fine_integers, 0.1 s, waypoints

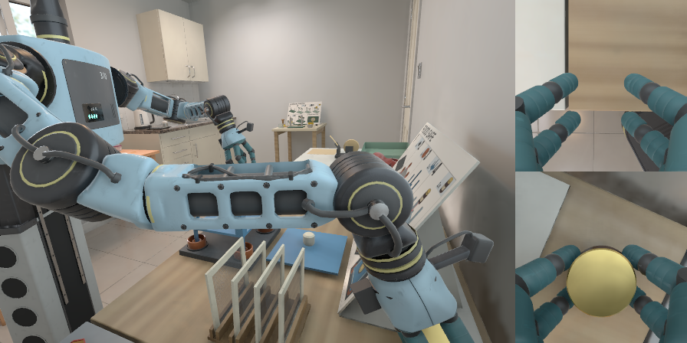R 658 -446 55, 40 -3 -91, -7 -100 0, 32, tips 19 -24 130, 19 24 131, -19 25 131, -19 -25 130. L 456 194 130, 35 -18 -92, -47 -88 -1, 36, tips 19 26 131, 19 -26 131, -19 -26 131, -19 26 131. Base. Camera 459 -677 349, 4 96 -26, 100 -6 -6
65829,-44624,5541,30583,-998,6470,3177,1873,-2370,13049,1857,2427,13067,-1857,2501,13070,-1857,-2464,13041,45649,19420,13004,29051,-7246,6037,3564,1857,2572,13088,1857,-2612,13107,-1857,-2595,13109,-1857,2605,13085,0,0,0

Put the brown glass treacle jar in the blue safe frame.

65133,-43939,10651,30580,-1004,6527,1790,1807,-1010,12630,1857,377,12340,-1857,367,12352,-1857,-410,12323,45670,19356,13053,29017,-7196,5845,3667,1857,2659,13062,1857,-2647,13119,-1857,-2605,13104,-1857,2747,13069,11,13,1
